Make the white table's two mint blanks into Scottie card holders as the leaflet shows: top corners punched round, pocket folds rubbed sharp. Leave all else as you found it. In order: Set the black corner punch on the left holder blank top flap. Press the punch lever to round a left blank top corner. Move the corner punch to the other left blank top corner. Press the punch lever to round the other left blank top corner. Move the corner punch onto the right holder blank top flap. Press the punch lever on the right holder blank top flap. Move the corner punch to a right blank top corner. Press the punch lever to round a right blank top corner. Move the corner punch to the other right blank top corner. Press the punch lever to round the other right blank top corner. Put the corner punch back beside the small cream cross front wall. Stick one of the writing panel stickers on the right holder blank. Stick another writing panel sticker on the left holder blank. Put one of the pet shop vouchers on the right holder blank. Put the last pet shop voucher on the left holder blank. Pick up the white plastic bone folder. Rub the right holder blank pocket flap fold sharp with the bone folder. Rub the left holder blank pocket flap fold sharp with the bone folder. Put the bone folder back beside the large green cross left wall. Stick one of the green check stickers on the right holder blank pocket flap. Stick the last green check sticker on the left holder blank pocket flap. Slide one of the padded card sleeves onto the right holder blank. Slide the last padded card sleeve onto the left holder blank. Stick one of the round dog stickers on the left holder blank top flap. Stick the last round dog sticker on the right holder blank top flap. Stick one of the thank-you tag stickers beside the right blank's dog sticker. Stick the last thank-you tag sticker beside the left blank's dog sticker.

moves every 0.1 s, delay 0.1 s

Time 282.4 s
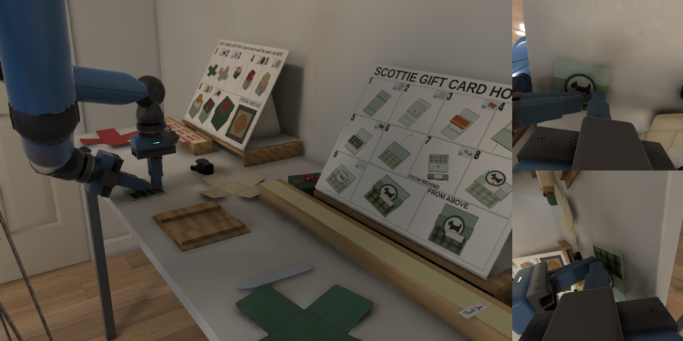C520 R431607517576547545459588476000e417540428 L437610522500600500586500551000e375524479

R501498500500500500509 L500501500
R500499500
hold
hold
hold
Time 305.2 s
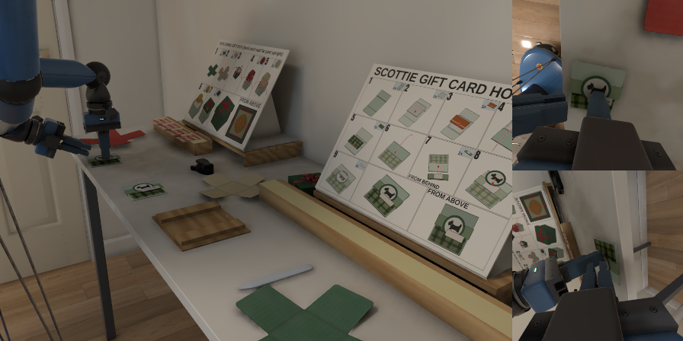C520 R381601571579547540458588479008e378538490 L390609576500600499589500545000e332527526

L500502499
L500503499
hold
hold
hold
hold
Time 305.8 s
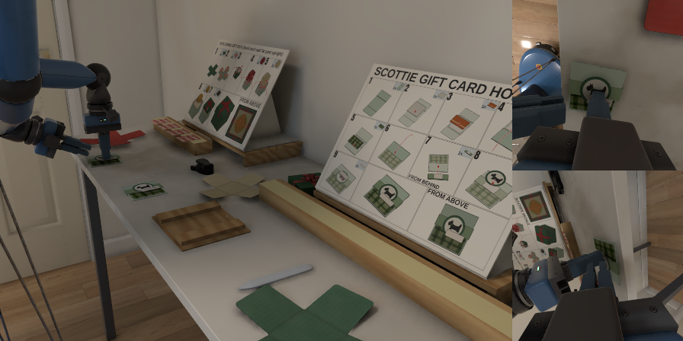C520 R380601570579547540458588479008e377538490 L390610576500600500589500545000e333527526

R501500501
hold
R500499501
hold
hold
R503497497 L500498499
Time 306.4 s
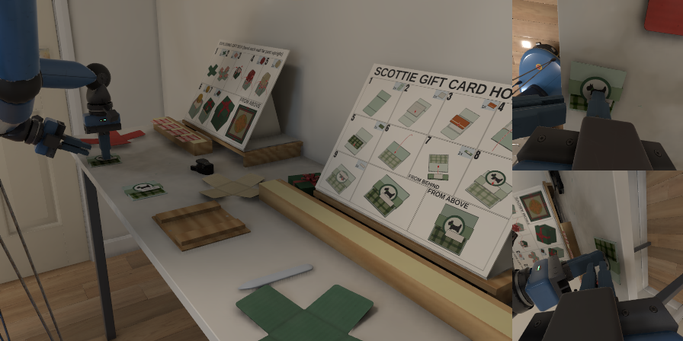C520 R381601571579547540458588479008e377538491 L390610576500600500589500545000e333527526

R506494491 L499492499
R511494481 L498481499
R515496474500500500540 L495472496
R514498475500500499540 L489468492
R510499482500500499540 L483469489
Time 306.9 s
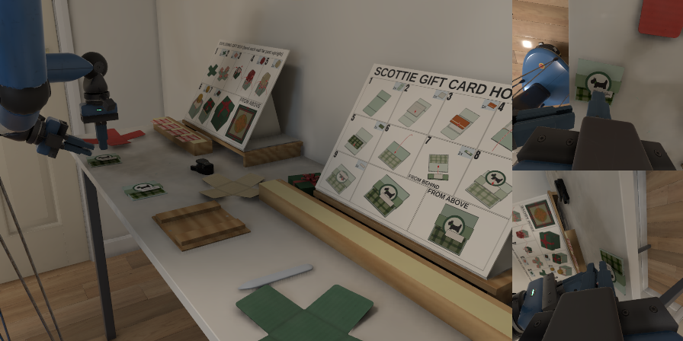C520 R385599564579547540457588479008e384541481 L389602576500600500589500545000e330530524

R505499491500500500540 L480470489
R502500497500500500540 L479471489500500501540
R500500500500500500540 L483478491500500501540
R500500500500501500540 L489485493500500501540
R501500500500501500540 L494492496499500500540
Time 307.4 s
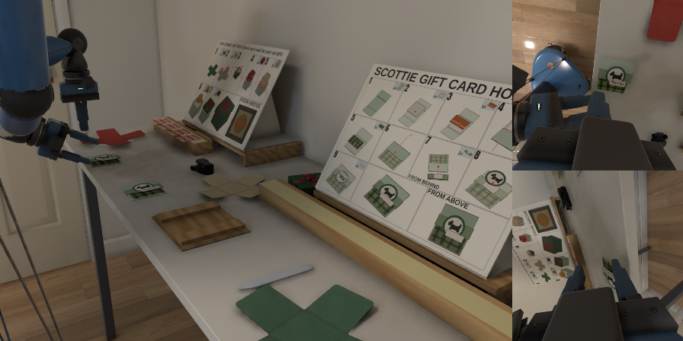C520 R388599559579547540458588479048e388543476 L379586570500600500589500545000e321536516

R501500500500500500540 L498497499499500500540
R500500500500500500528 L500499500500500500540
L500500500500500501540
L500500500500500501540
L500500500500500500537
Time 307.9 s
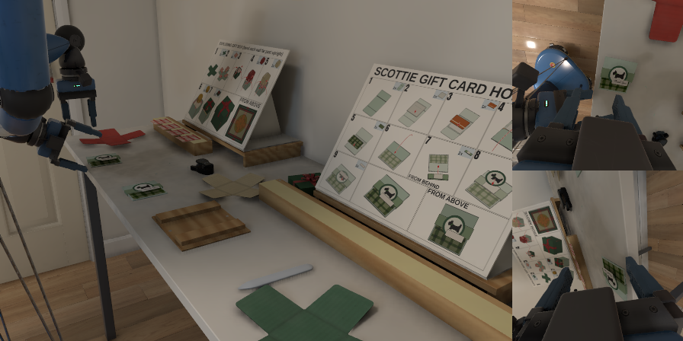C520 R388599559579547539458588480094e388542477 L378584569500600500589500545056e320537516

L500500500
hold
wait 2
B500501500
B496505500
B488512500
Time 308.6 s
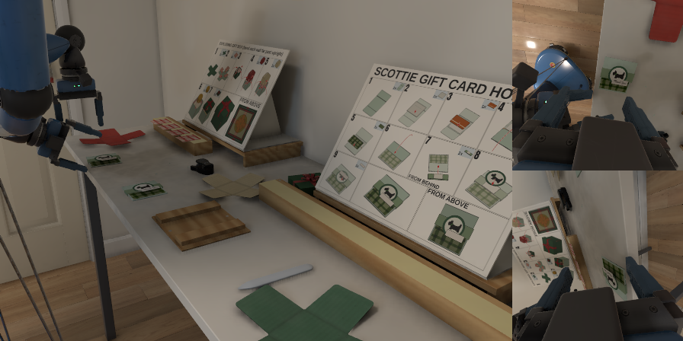C520 R388599559579547539458588479094e387542477 L378584569500600500589500545093e320536516

B479520500
B474527500
B471530501
B470530501
B473527500
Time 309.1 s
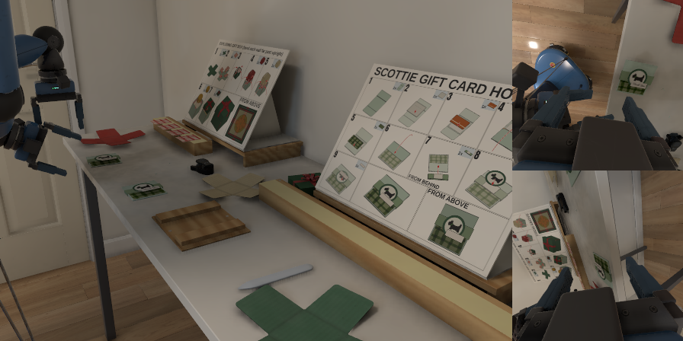C520 R374599551579547540458588479094e373542469 L364584561500600500589501545093e306536508

B479522500
B486514500
hold
hold
hold
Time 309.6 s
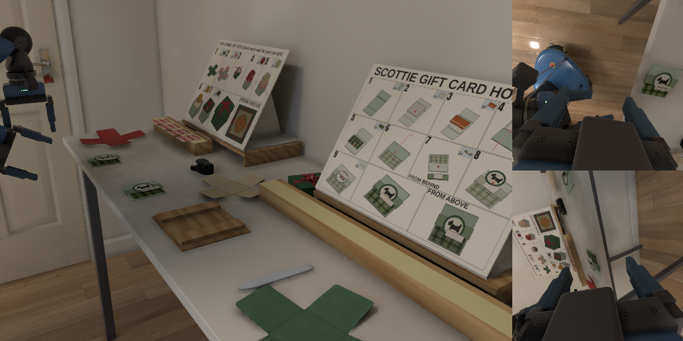C520 R361598543579547540458588480094e361542462 L350584554500600500589500545093e293537501

hold
hold
hold
hold
hold
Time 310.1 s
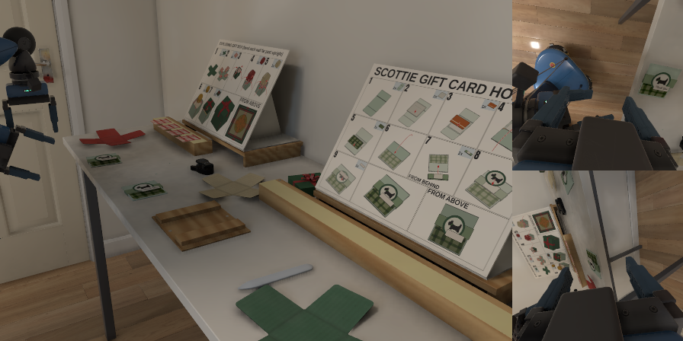C520 R362599544579547539458588479094e362542462 L352584554500600500589501545093e294536501

hold
hold
hold
hold
hold
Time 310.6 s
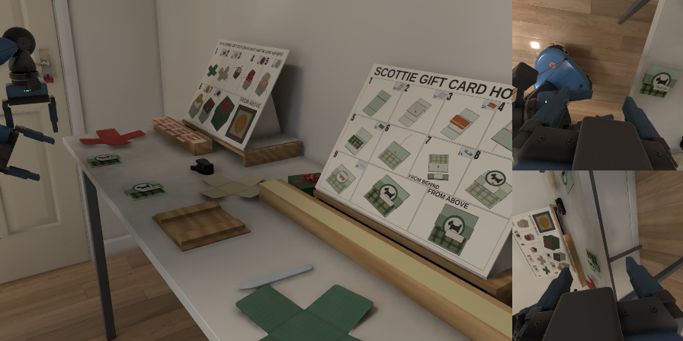C520 R362599544579547539458588479094e361542462 L352584554500600500589501545093e294536501

hold
hold
hold
hold
hold
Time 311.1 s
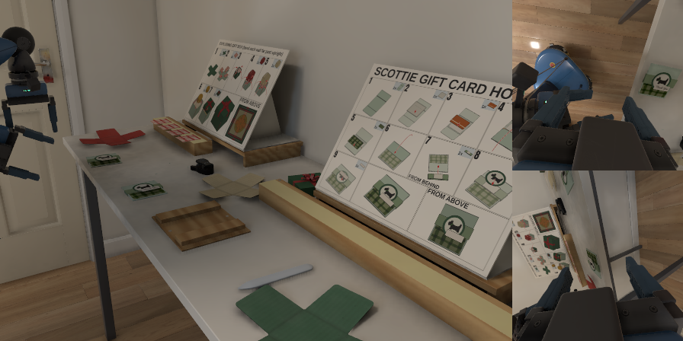C520 R361599544579547540458588479094e361542462 L351584554500600500589500545093e293536501

hold
hold
hold
hold
hold
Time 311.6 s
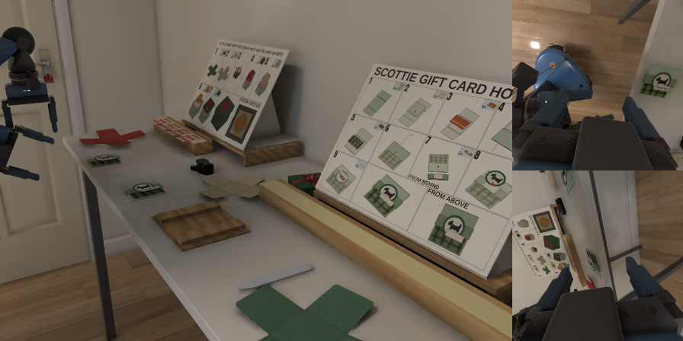C520 R361599544579547540458588479094e361542462 L351584554500600500589500545093e294536501

done
